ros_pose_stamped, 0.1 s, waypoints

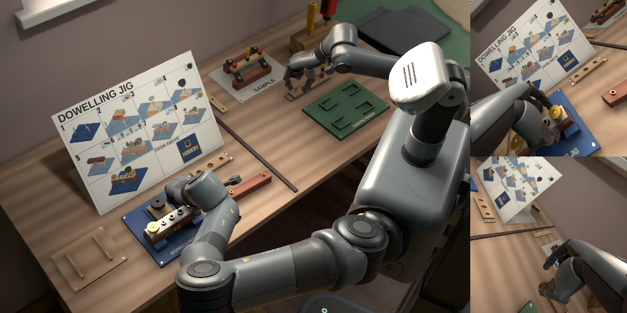R 443 -398 125, 0 0 -100, 100 6 0, 14, tips 17 25 123, 25 67 125, 6 44 75, -13 40 67. L 524 112 87, 1 0 -100, -92 38 0, 22, tips 17 -20 123, 26 -75 125, 6 -43 75, -13 -40 67. Base. Camera 56 770 1226, 29 -58 -76, -89 -46 1
right_pose: {position: {x: 0.4427, y: -0.3984, z: 0.1248}, orientation: {x: 0.687, y: 0.726, z: 0.000, w: 0.001}}
right_gripper: {position: 0.0137}
right_thumb: {thumb_x: 0.0168, thumb_y: 0.0255, thumb_z: 0.1232}
right_index: {index_x: 0.0253, index_y: 0.0671, index_z: 0.1248}
right_middle: {middle_x: 0.0056, middle_y: 0.0441, middle_z: 0.0745}
right_ring: {ring_x: -0.0131, ring_y: 0.0401, ring_z: 0.0665}
left_pose: {position: {x: 0.5239, y: 0.1115, z: 0.0869}, orientation: {x: -0.555, y: 0.832, z: -0.001, w: 0.003}}
left_gripper: {position: 0.0222}
left_thumb: {thumb_x: 0.0169, thumb_y: -0.0205, thumb_z: 0.1232}
left_index: {index_x: 0.0261, index_y: -0.0751, index_z: 0.1250}
left_middle: {middle_x: 0.0056, middle_y: -0.0434, middle_z: 0.0748}
left_ring: {ring_x: -0.0131, ring_y: -0.0402, ring_z: 0.0668}
base: {forward: 0.0000, left: 0.0000, turn_left: 0.000}

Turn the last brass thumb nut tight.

right_pose: {position: {x: 0.4425, y: -0.3995, z: 0.1246}, orientation: {x: 0.684, y: 0.729, z: 0.003, w: -0.002}}
right_gripper: {position: 0.0130}
right_thumb: {thumb_x: 0.0170, thumb_y: 0.0247, thumb_z: 0.1231}
right_index: {index_x: 0.0256, index_y: 0.0667, index_z: 0.1248}
right_middle: {middle_x: 0.0056, middle_y: 0.0439, middle_z: 0.0741}
right_ring: {ring_x: -0.0133, ring_y: 0.0401, ring_z: 0.0661}
left_pose: {position: {x: 0.5188, y: 0.1044, z: 0.0850}, orientation: {x: -0.551, y: 0.835, z: 0.001, w: 0.000}}
left_gripper: {position: 0.0208}
left_thumb: {thumb_x: 0.0169, thumb_y: -0.0204, thumb_z: 0.1232}
left_index: {index_x: 0.0257, index_y: -0.0715, index_z: 0.1244}
left_middle: {middle_x: 0.0056, middle_y: -0.0434, middle_z: 0.0742}
base: {forward: -0.0001, left: 0.0000, turn_left: 0.000}
